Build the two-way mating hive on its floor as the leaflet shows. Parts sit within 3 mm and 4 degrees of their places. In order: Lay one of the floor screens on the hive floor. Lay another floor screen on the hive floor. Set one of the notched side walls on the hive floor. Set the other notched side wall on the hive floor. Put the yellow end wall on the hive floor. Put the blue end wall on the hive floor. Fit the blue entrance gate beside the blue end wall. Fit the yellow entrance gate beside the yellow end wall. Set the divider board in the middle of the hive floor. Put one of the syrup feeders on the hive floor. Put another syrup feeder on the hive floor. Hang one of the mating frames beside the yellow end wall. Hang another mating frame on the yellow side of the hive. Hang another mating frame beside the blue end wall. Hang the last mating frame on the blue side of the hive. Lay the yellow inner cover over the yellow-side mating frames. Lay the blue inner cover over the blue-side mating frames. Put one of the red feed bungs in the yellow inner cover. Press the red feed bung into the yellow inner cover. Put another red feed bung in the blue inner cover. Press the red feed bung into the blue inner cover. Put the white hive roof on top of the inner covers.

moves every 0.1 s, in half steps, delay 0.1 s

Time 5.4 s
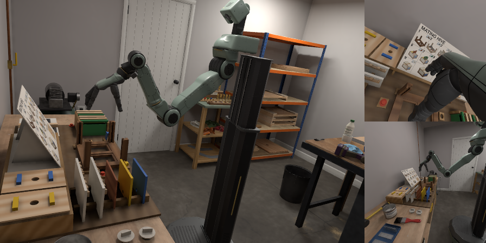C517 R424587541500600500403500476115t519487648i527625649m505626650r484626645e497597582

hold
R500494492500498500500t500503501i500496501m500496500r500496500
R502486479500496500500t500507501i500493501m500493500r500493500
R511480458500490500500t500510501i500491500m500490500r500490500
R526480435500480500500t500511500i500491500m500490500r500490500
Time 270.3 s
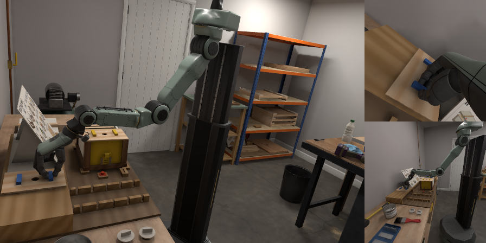C517 R391643482500600500411500454010t519541649i531570650m508570649r487548575e482587555

Rr500501497
R501504502r500501497
R502488501
R504470501r500501497
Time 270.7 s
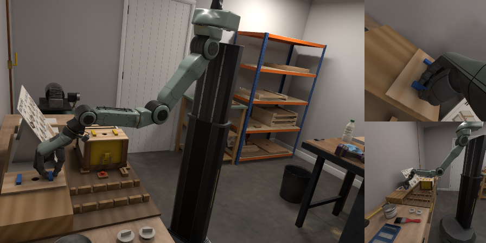C517 R391643482500600500411500454010t519541649i531570650m508570649r487549571e482587555

R519454501
R539450508
R564452516r500502499
R582454521
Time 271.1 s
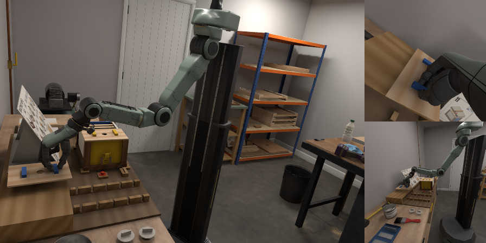C517 R397633483500600500411500454009t518541649i531569650m508571649r487550568e486590556

R591458531
R592460539
R585460554
R576462566
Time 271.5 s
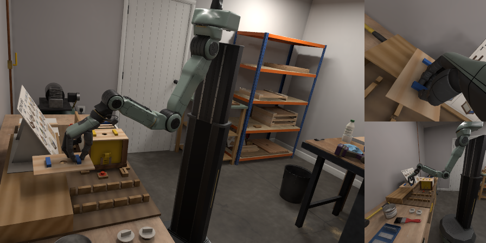C517 R416624491499600500411499454009t518541649i531569650m508571649r487552568e498598563

R563464580
R547466591
R529468600
R514472604
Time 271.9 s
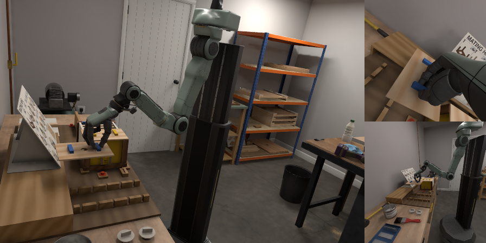C517 R429616509499600499411499454009t518541649i531569650m508571649r487552568e509604574

R500476606
R490478606
R481482607
R477484606
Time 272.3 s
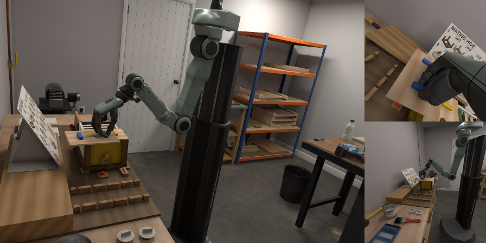C517 R428611532500600499411499454009t518541649i531569650m508571649r487552568e513606583

R473490607
R471492607
R471494605t504521493m500492497
R472496603
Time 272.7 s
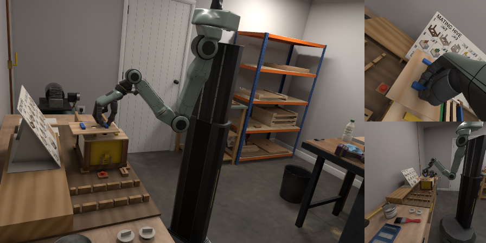C517 R422609556500600499411500454009t518541649i531569650m508571649r487552568e512606589

R475502604
R477506606
R481510607
R489516605
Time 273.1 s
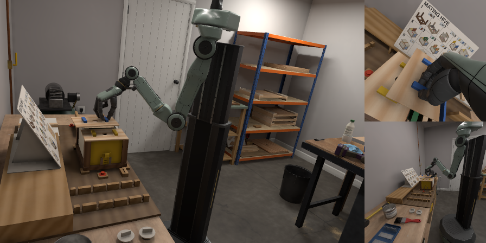C517 R416609579500600499411500454009t519542649i531569650m509571650r487552568e509605594

R500522591
R507528573
R508530544
R503528518
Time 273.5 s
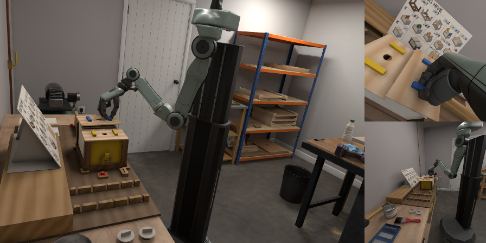C517 R416615598500600499411500454009t519542649i531569650m509571650r487552568e509605598

R501518504
hold
hold
hold
R500502500501504502500
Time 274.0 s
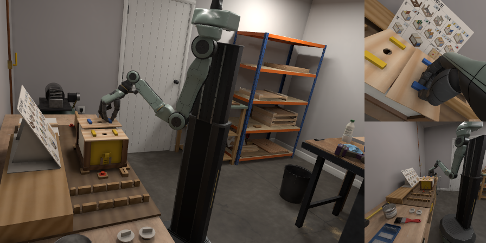C517 R416618599500600500411500454009t519542649i531569650m509571650r487552568e512606598

R498506499499506502500
R498506499498506501500
R498506501498508501500
R498508501
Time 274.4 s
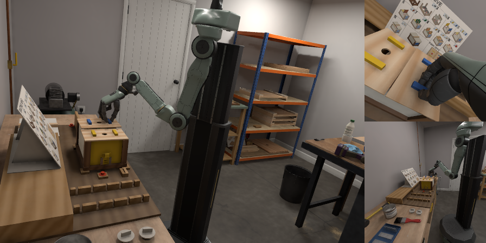C517 R416619599500600499410499457009t519542649i531569650m509571650r487552568e513606598

R500508500
R500508500501500502500
R500508500
Rt505520493i497488496
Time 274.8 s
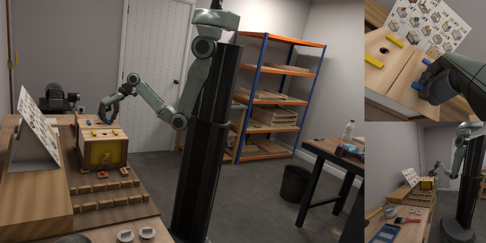C517 R416621599499600499409499459009t519542649i531569650m509571650r487552568e515606597

hold
R500500500
hold
Rt503515495i499490496m499494497
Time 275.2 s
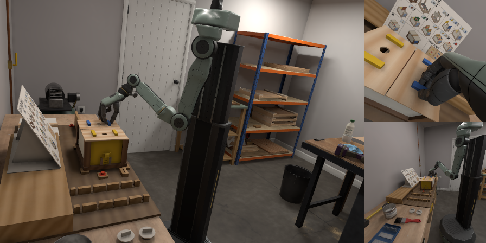C517 R416622599499600499409499459009t519542649i531570650m509571650r487552568e515606597

Rt501505499i500497499m500498499
Rt500499500i500501500m500501500
R502498499
Rt500499500i499501500m500501500
R500498500m500501500
Rt500498500i500503500m500503500
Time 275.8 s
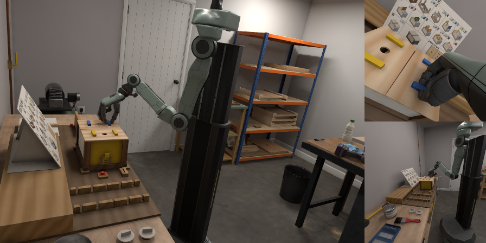C517 R416622599499600499409499459014t519539649i531572651m509573650r487552568e515606597

Rt501494500i500507500m500506500r500498503
Rm500505500r500497507
Rr500497508
Rt500499500m499500500r500499507
